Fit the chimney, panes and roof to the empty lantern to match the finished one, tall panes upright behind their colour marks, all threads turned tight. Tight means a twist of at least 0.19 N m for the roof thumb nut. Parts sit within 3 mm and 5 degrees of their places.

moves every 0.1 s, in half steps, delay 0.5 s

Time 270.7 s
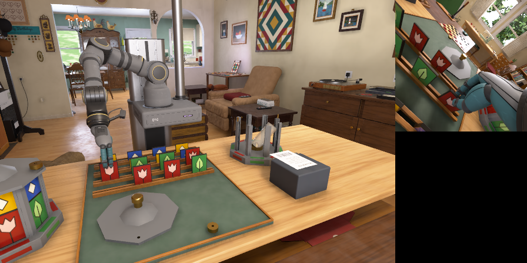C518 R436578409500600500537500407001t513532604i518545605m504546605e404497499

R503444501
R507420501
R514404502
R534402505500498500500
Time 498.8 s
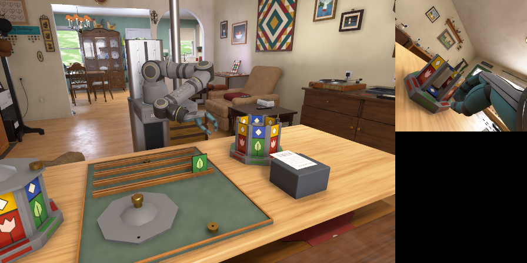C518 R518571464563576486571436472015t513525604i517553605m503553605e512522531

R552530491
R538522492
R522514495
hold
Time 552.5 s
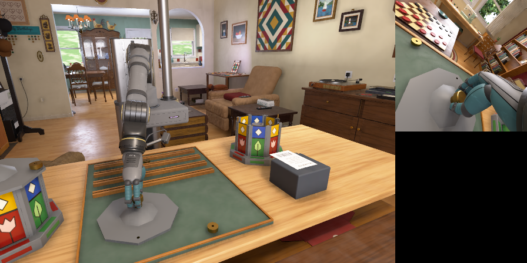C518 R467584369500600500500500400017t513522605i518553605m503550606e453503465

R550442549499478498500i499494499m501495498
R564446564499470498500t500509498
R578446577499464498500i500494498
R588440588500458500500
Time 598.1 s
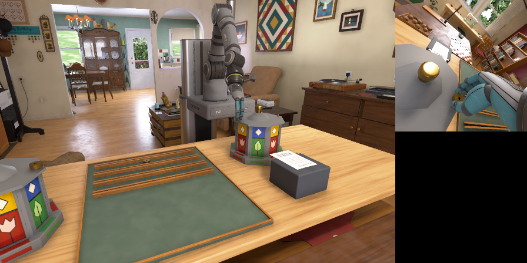C518 R541555458502600502486502401016t513527604i520554605m505556605e534459544

R497498504501652502500
R498498505501652502500
R500498504503652501500t498515495m500493497
R501500506503650501500
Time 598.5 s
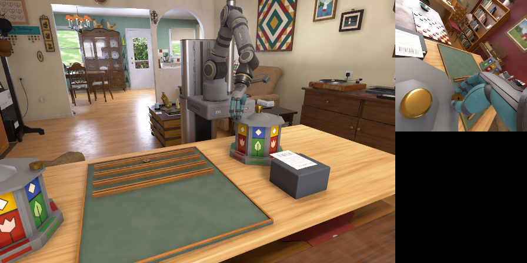C518 R541555458502600501434502425016t515525604i520553605m505554604e545462542

R501500506502650499500
R503500505502650499500
R503498505502650499500t497513496i499495498m500494498
R503498505502632499500t499506499i500498500m500498500
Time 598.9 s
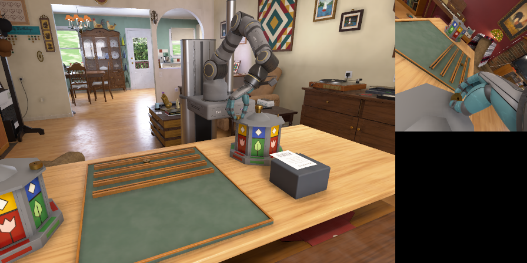C518 R540555458501600499400501495016t516525604i520553605m505553604e555472531

R503498505502610499500t501500500i500501500m500501500
R504498503502574499500t500499500i500502500
Ri500503500m500502500
Rt500500499i500503500m500503500
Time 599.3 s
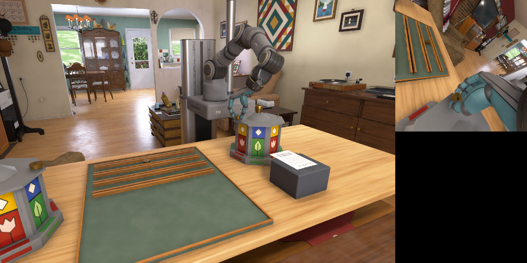C518 R540555458500600499427501568016t516524604i520553605m505553604e555485518

Rt500497499i500505500m500505500
R498498501500484500500t498496499i500505500m500505500
R498498501500458500500t497496500m500504501
R498498501500422500500t497499500
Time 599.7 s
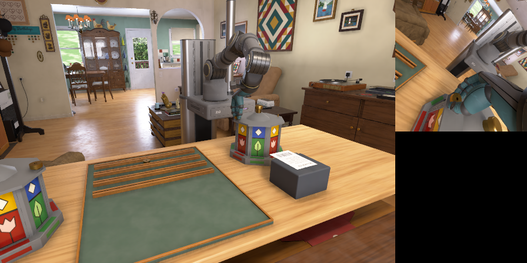C518 R541555458500600499482501598020t516521605i520554605m505554604e549492510

R500500500500390500500
R500500500500366500500i500501500m501501500
R499498498500354500500
R499498498501348502500
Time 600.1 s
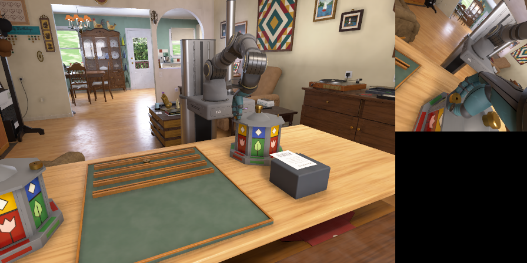C518 R541555459500600500488500599027t516519604i520559605m505558604e548493509

R499498498501348502500
R499498498501346502500
R500498500501348502500
R502498499500348500500
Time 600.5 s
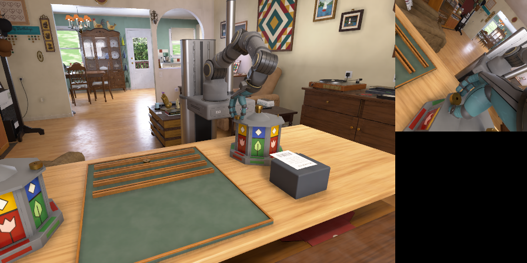C518 R541556459500600499444501583030t513517604i520560605m505560605e554489514

R503500501500348500500
R503500501500348500500
R503502501500348500500
R503500501500364500500
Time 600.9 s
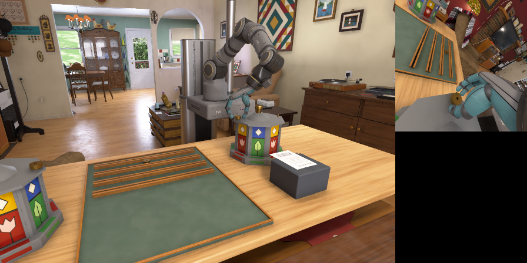C518 R540555458501600500402501518031t513517604i520561605m506561605e557476527

R504500500500384500500
R504500500499402498500
R502500499499416498500
R499498498499426498500
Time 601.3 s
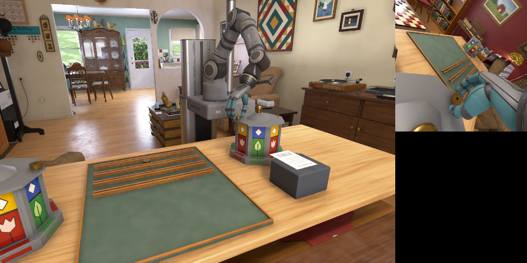C518 R540555458500600500419500441031t513517604i520561605m506561605e550464540

R498496496498434501500
R498496496498440501500
R498496496498442501500e423506490
R499498498499442498500
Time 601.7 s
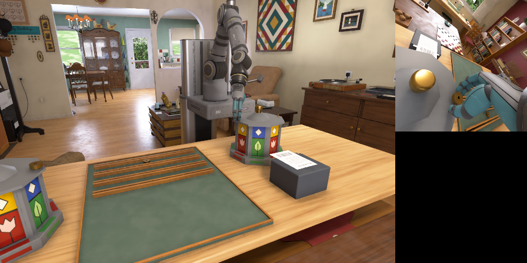C518 R541556458500600501473501404031t513517604i520561605m506561605e539459544

R501498497499426498500e405520481
R501498497499402498500
R503494496498378496500
R501492497498362496500
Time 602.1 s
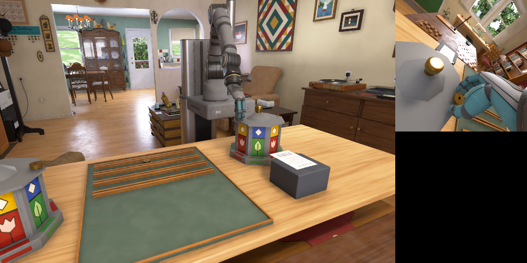C518 R541556458500600501510501401031t513517604i520561605m506561605e527459543

R499492498498352496500
R497496499499350498500
R496500500499348498500
R496502500500348500500
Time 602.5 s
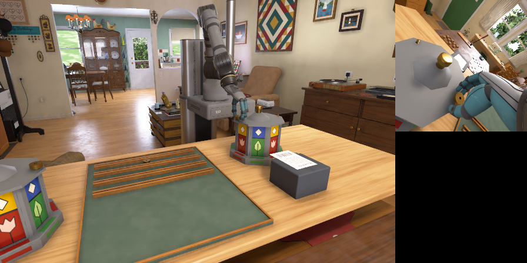C518 R541556459499600502545502411031t513517604i520561605m506561605e514461541

R496504502500348500500
R496504502500348500500
R497504504501350502500
R499502503501350502500
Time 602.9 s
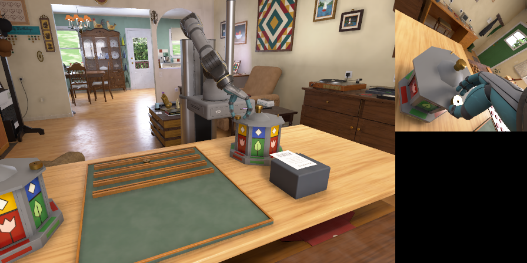C518 R542555458499600500594501465031t513517604i520561605m506561605e497473532

R501500502502360504500t500505500i500495500m500495500
R501498502502382504500t500511500i500490500m500489500
R501498502502414504500t500502500i499500500m500499500
R501498502501448502500t500506499i499500500m499500499
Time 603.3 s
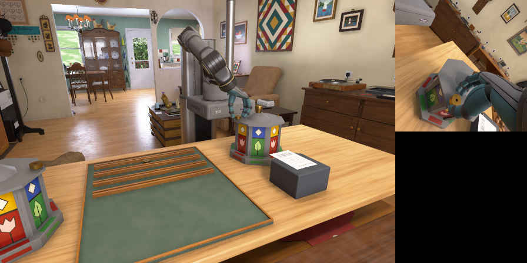C518 R541555458500600499590500543031t513517604i520561605m506561605e497488517

Rt500512496i499499499m499500498
Rt500515496i499495499m499496498
Rt500514496
Rt500516496i500495499m500495499
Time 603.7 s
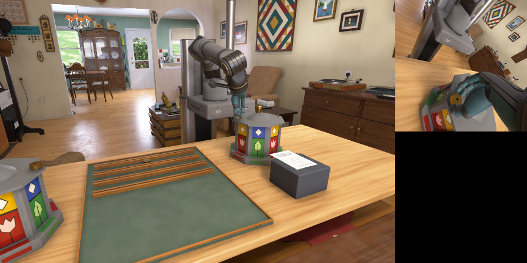C518 R541555458500600499537501593024t513520604i521557605m506557605e510497507

hold
hold
Rt500516495
R505498504500512500500
